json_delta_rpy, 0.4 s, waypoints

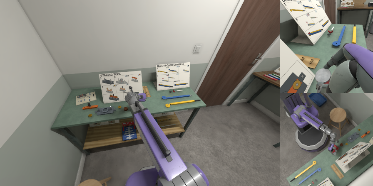R 715 26 903, 67 1 -74, 2 -100 1, 14, tips 14 21 122, 16 68 123, 7 32 71, -8 28 65, -17 30 57. Base. Head -10 41. Camera 39 157 1544, 74 -13 -66, -17 -98 0

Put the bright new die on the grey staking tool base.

{"arm": {"position": {"x": -19.9, "y": 155.6, "z": 0.1}, "rotation": {"roll": 0.1, "pitch": 3.1, "yaw": 3.5}, "grip": 0.01, "thumb": {"thumb_x": 2.7, "thumb_y": 20.0, "thumb_z": -5.9}, "index": {"index_x": 2.7, "index_y": -20.5, "index_z": -4.9}, "middle": {"middle_x": -0.1, "middle_y": 0.0, "middle_z": -0.3}, "ring": {"ring_x": -0.2, "ring_y": 0.1, "ring_z": -0.8}, "little": {"little_x": 0.5, "little_y": 0.5, "little_z": 1.3}}, "base": {"forward": -0.1, "left": 0.0, "turn_left": 0.0}}
